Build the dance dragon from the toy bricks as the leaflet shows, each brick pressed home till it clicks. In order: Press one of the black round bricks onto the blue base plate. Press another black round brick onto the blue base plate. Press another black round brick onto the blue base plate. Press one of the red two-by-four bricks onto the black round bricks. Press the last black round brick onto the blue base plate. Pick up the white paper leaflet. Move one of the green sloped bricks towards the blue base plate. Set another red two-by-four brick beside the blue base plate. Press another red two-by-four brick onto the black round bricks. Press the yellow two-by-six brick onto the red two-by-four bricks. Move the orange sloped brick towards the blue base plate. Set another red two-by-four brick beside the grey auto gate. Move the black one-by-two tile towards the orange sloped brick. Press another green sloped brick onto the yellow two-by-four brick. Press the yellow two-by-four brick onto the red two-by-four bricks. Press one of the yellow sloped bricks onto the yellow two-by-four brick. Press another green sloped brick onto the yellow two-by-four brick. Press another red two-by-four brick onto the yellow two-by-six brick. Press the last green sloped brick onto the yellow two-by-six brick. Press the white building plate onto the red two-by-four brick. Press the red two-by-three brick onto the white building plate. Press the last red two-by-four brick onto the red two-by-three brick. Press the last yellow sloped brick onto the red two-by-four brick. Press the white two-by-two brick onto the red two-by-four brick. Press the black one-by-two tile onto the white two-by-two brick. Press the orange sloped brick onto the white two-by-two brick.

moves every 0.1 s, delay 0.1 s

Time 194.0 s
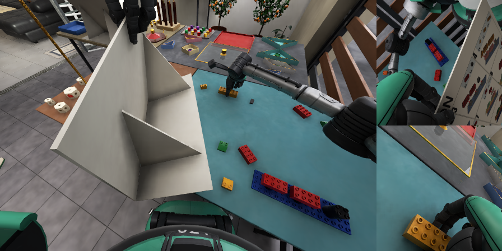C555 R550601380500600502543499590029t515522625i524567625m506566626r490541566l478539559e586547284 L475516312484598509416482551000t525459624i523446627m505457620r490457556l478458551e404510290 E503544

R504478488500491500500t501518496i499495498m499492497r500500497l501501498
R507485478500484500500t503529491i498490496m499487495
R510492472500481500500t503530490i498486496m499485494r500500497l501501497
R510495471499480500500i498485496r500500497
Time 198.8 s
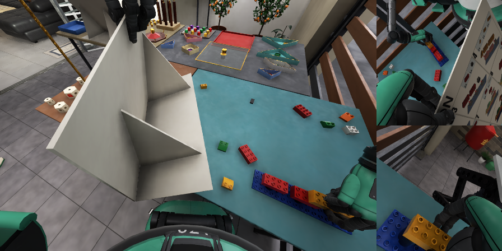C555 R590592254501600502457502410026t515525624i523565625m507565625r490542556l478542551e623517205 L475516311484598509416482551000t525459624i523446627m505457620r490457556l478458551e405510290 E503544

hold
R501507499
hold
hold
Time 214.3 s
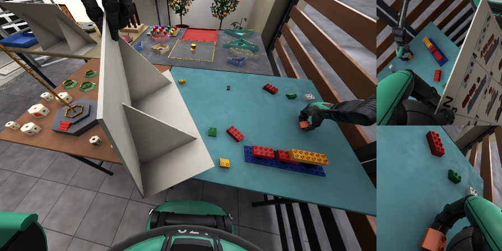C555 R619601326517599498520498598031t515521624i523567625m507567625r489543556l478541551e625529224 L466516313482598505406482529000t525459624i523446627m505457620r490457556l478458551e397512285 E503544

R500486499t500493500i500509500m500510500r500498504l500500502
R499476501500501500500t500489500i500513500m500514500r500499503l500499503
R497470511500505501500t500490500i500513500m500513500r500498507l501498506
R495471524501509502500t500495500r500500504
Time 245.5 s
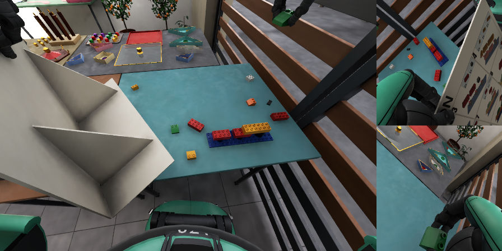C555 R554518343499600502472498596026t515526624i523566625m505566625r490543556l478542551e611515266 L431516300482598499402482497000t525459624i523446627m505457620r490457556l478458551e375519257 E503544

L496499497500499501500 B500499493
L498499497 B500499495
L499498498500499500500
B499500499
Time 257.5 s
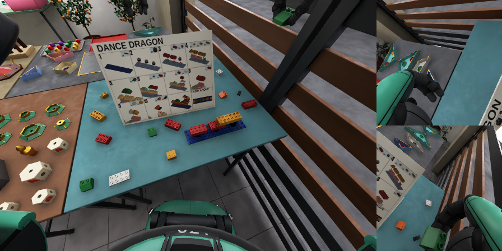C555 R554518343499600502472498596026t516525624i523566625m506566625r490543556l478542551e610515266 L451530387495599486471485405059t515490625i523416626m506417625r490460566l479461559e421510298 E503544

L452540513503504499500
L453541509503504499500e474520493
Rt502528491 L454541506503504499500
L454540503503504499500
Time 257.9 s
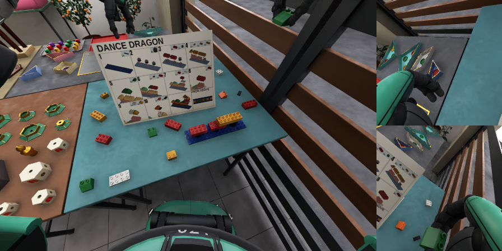C555 R554518343499600502472498596026t516525624i523566625m506566625r490543556l478542551e610515266 L432547392496599490465489407059t515490625i523416626m506417625r490460566l479461559e411519296 E503544

L455541500503504499500
L458539494503504499500
L460537487503504499500
L462535480503503499500
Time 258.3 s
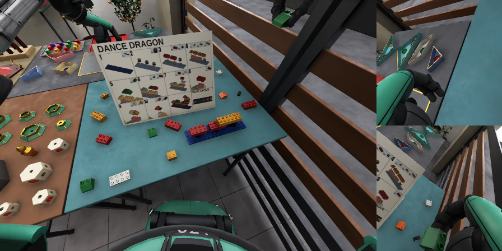C555 R554518343499600502472498596026t515525624i523566625m506566625r490543556l478542551e611515265 L414564390497600494459493409059t515490625i523416626m506417625r490460566l479461559e401529290 E503544

L464534476502503499500
L465534474502503499500e469515471
L466535474502503499500e472512470
L467536474502503498500
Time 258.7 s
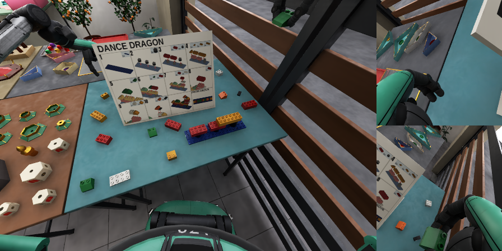C555 R554518343499600502472498596026t515525624i523566625m506566625r490543556l478542551e611515266 L400578380498600497455497411059t515490625i523416626m506417625r490460566l479461559e387536278 E503544

L470534476502503498500
L477530482501503499500
L485523488
L493513494
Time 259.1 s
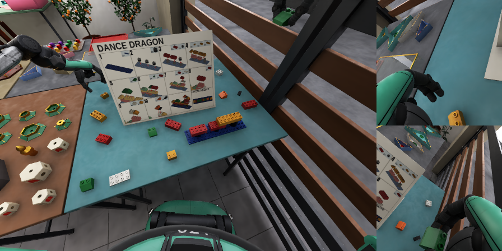C555 R554518343499600502472498596026t515525624i523566625m506566625r490543556l478542551e611515266 L390591372500600499451499413059t515490625i523416626m506417625r490460566l479461559e382540270 E503544

L497505498500500500500
hold
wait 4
L501500501
hold
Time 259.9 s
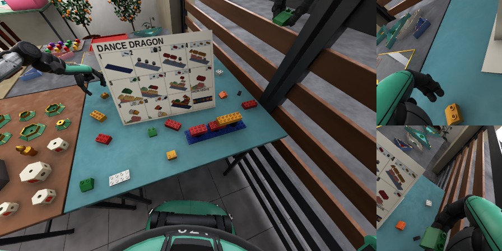C555 R554518343499600502472498596026t515525624i523566625m506566625r490543556l478542551e610515266 L389592372500600499451499413059t515490625i523416626m506417625r490460566l479461559e382540270 E503544

hold
hold
B496499500
B485496500
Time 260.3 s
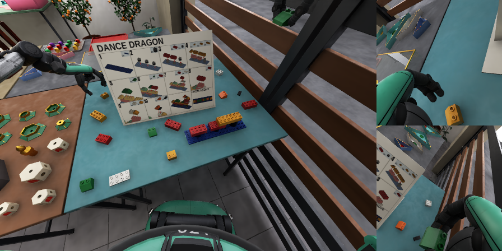C555 R554518343499600502472498596026t515525624i523566625m506566625r490543556l478542551e611515265 L389592372500600499451499413059t515490625i523416626m506417625r490460566l479461559e382540269 E503544

B470491499
B457488499
B449486499
B447485499
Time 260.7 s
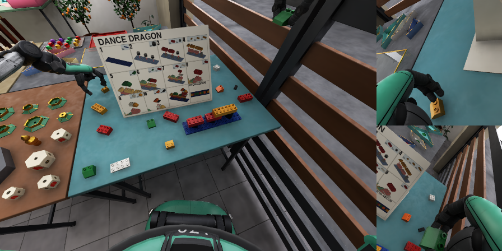C555 R554518343499600502472498596026t515525624i523566625m506566625r490543556l478542551e610515266 L389592372500600499451499413059t515490625i523416626m506417625r490460566l479461559e382540270 E503544

B452486499
B462489500
B477493500
hold
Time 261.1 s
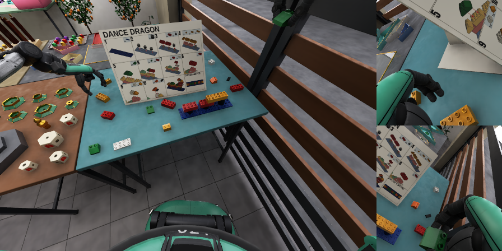C555 R554518343499600502472498596026t515525624i523566625m506566625r490543556l478542551e610515267 L389592373500600500451499413059t515490625i523416626m506417625r490460566l479461559e382540271 E503544

hold
hold
hold
hold
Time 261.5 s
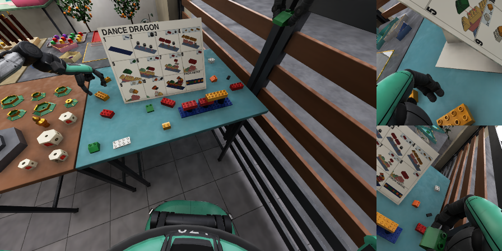C556 R554518343499600501472498596026t515525624i523566625m506566625r490543556l478542551e611515265 L389592372500600499451499413059t515490625i523416626m506417625r490460566l479461559e382540269 E503544

hold
hold
hold
hold
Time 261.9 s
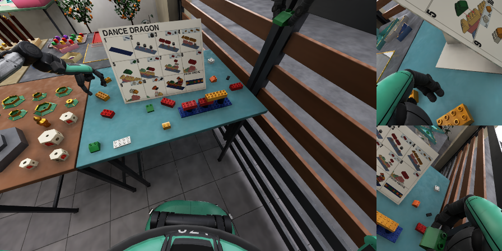C555 R554518343499600502472498596026t515525624i523566625m506566625r490543556l478542551e611515265 L389592372500600499451499413059t515490625i523416626m506417625r490460566l479461559e382540270 E503544

hold
L498508501t500498500i500501500m500502500
L496518503t500495500i500504500m500505500
L497525503
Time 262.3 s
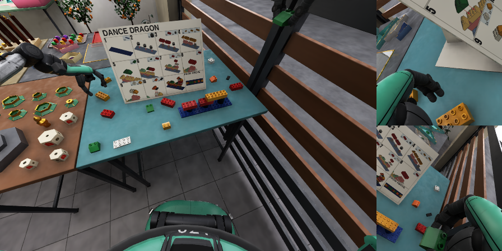C555 R554518343499600502472498596026t515525624i523566625m506566625r490543556l478542551e610515266 L388596373500600499451499413056t515489625i523418626m506419625r490460566l479461559e383542271 E503544

L499524502t500496500i500504500m500505500
L500519500500500501500t500496500i500505500m500505500
L500511500t499496500i500505500m500505500
L500505500t499496500i500506500m500505500
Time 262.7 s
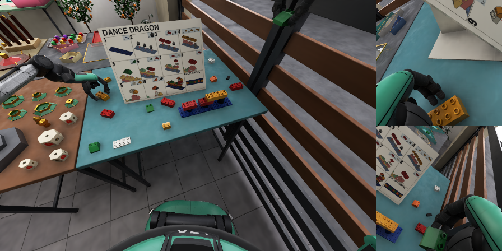C555 R554518343499600502472498596026t515525624i523566625m506566625r490543556l478542551e611515266 L388604373499600499451499413044t515483625i523424626m506425625r490460566l479461559e385544272 E503544

L500502500t500496500i500506500m500505500
Lt500496500i500507500m500505500
Lt500495500i500507500m500505500
L500497500t500495500i500507500m501505500
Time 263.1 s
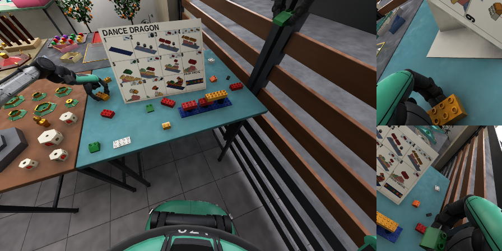C555 R554518343499600502472498596026t515525624i523566625m506566625r490543556l478542551e611515266 L388604373499600499451499413032t515479625i523432626m506432625r490460566l479461559e385545272 E503544

L500494500t500495500i500507500m501505500
L500484500t500498499i500503499m500501499
L500472499t501487497i499507498m499505498r500500499l500500499
L503459497t502475493i498511496m499509496r500500497l500500498
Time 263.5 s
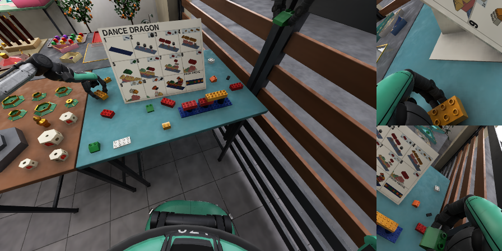C555 R554518343499600502472498596026t515525624i523566625m506566625r490543556l478542551e611515266 L388598373499600499451499413028t515478624i524435626m506434625r490460566l479461559e384543271 E503544

L510453494500498500500t503468489i498516494m499514494l501500497
L524461486500495500500r500500497
L538474477500492500500i498517494r500500497l501499497
L547487471499490500500t504470490e483486471
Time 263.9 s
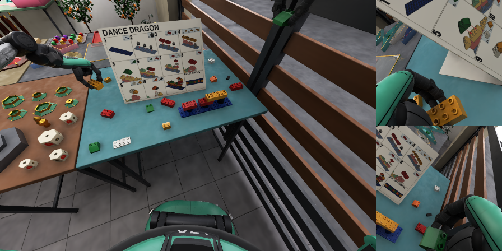C555 R554518343499600502472498596026t515525624i523566625m506566625r490543556l478542551e610515266 L397583368499600500457499410026t514475624i524435626m506434625r490460562l479461556e378537264 E503544

L550493470499489499500r500500497l500500498
L550497471500490499500r500499497l500500498
L551499471500490499500
L552500473499489499500
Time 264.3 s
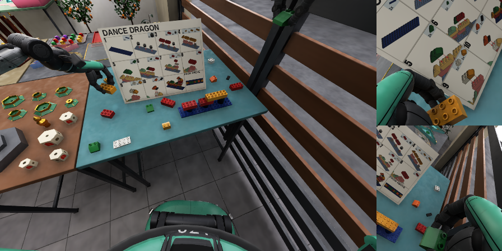C555 R554518343499600502472498596026t515525624i523566625m506566625r490543556l478542551e610515266 L418581356499600500471500404026t515476624i524435626m506434625r490459558l479460553e374534256 E503544

L553500476499489499500r500499498l500499498
L555500480499489500500
L556500484499489500500
L557501489500488500500r500499499l500499499
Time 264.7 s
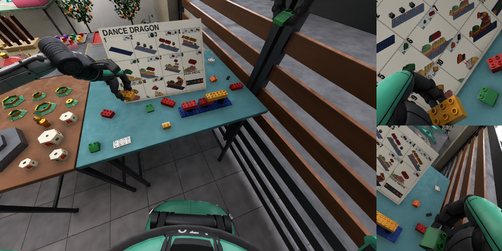C555 R554518343499600502472498596026t515525624i523566625m506566625r490543556l478542551e610515266 L440581347499600500487500401026t515476624i524435626m506434625r490458557l478459551e377536262 E503544

L557501492500488500500e525513539
L558500496500489500500e533512543
L558500501500489500500e540512545
Rt501528490 L558500505500489500500
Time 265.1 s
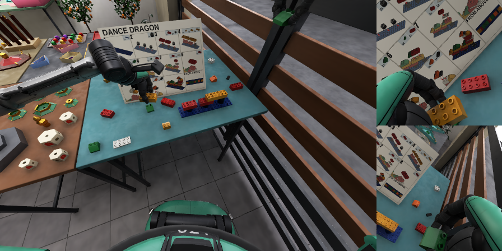C555 R554518343499600502472498596026t515525624i523566625m506566625r490543556l478542551e610514266 L467581345500600500506500400026t515476624i524435626m506435625r490458556l478459551e390542279 E503544

L557501507499489500500
L557500509500490500500
L557502510500490500500
L555504509500490500500e558501525
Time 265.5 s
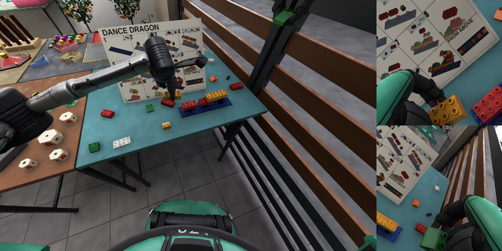C555 R554518343499600502472498596026t514525624i523566625m506566625r490543556l478542551e610515266 L488582348500600500519500402026t515476624i524435626m506435625r490458556l478459551e413546294 E503544

L551505508501491500500
L539506507501493500500
L527508504500495500500
L513506502
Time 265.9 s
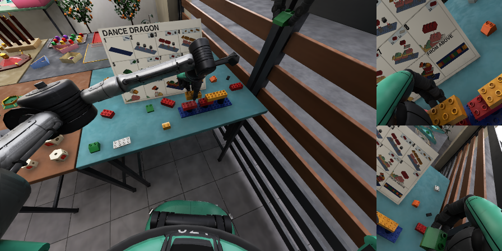C555 R554518343499600502472498596026t514525624i523566625m506566625r490543556l478542551e610515266 L504584351499600500530500405026t515476624i524435626m506435625r490458556l478459551e431546299 E503544

L504503500501499500500
hold
Rt503528491
hold
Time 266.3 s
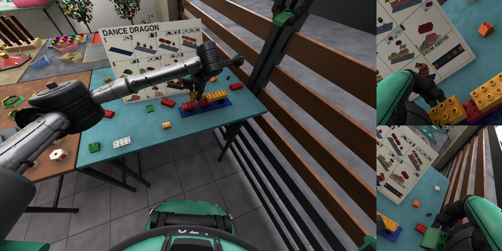C555 R554518343499600502472498596026t514525624i523566625m506566625r490543556l478542551e610515266 L506585351499600500531501405026t515476624i524435626m506435625r490458556l478459551e433547299 E503544

hold
L500503501500499500500
L500510502500497500500
L501515501
L501515501
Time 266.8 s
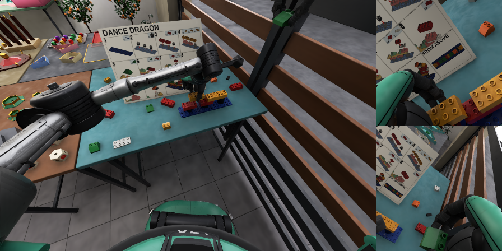C555 R554518343499600502472498596026t514525624i523566625m506566625r490543556l478542551e610515266 L506588352499600500533501406026t515476624i524435626m506435625r490458556l478459551e434548299 E503544

L500511500
L500509500t505469489r499499500
L500508499
Rt504528491 L500508499
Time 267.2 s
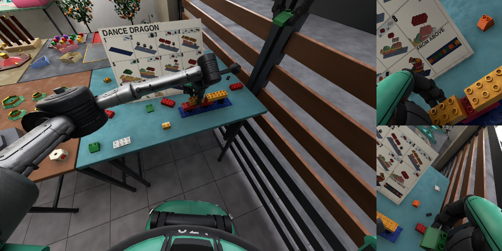C555 R554518343499600502472498596026t514525624i523566625m506566625r490543556l478542551e610515266 L506592352499600501533501406026t515476624i524435625m506435625r490457556l478459551e434550299 E503544

L499509499
L499510500499499500500
L499509499
L499509499
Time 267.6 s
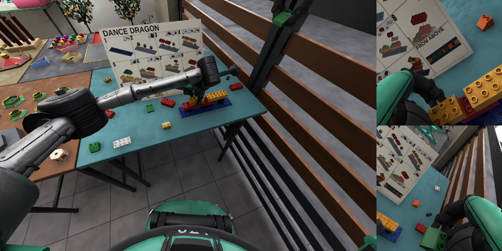C555 R554518343499600502472498596026t515525624i524566625m506566625r490543556l478542551e610515266 L506593352500600501534501406026t515475624i524435625m506435624r489457556l478459551e434551299 E503544

L499510499
hold
L499511499
Lt503470490m500514495
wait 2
L499512499
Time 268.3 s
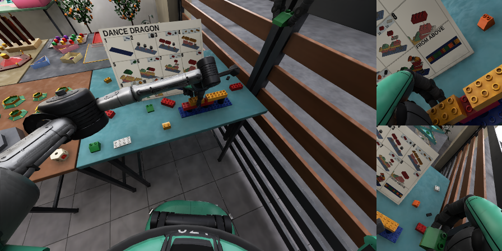C555 R554518343499600502472498596026t515525624i524566625m506566625r490543556l478542551e611515266 L506593353500600501534501406025t515475624i524436625m506435624r489457556l478459551e434551299 E503544

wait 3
L499508499t502484496i499508498m500507498
L500504500t500499500i500501500m500501500
L500502500t500501500i500499500m500499500
L500499500t500501500i500498500m500498500
L500486499t500501500i500498500m500498500
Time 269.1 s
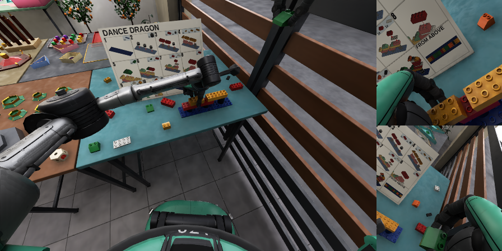C555 R554518343499600502472498596026t515525624i524566625m506566625r490543556l478542551e610515266 L506593352500600500534500406029t514478624i524434626m506433625r489457556l478459551e434551298 E503544

L498471500500501500500t500502500i500497500m500498500
L486462502500504500500t500507500i500491500m500492500r500502503l500501503
L472462505500507500500t500511500i500486500m500487500r501503504
L458468508500510500500t500510500i500486500m500487500r500502507l501502506e457485494
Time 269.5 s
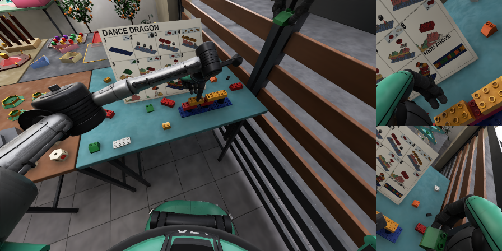C555 R554518343499600502472498596026t515525624i524566625m506566625r490543556l478542551e610515266 L502582353500600500531501405040t514482624i524427626m507427625r490458558l478459552e428546299 E503544

L449476509500513500500l501501503e449487488
L444481509500514500500m500496500r500500504e447490483
L444483509499514500500t501501500l500500502e450492478
L444485510499514500500r500500502e454492476
